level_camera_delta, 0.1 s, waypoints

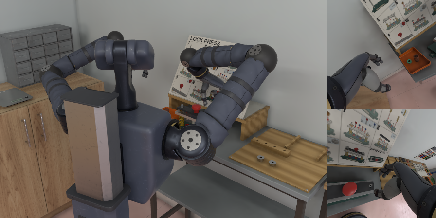R 191 574 1317, 0 100 0, 98 0 20, 46, tips 15 16 124, 24 77 126, 6 77 125, -10 40 65, -22 40 57. L -129 560 1583, 0 100 0, -70 0 -72, 73, tips 15 -3 124, 24 -91 126, 6 -91 125, -10 -40 66, -22 -39 59. Base. Camera 1561, -1 42 91, 100 1 0

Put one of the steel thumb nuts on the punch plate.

R538511465500499500501t500500500i501501500m500499501r500500501l500500502 L500500500500500500501t500500500i500500500m500500500r500500500l500500500 B500500500
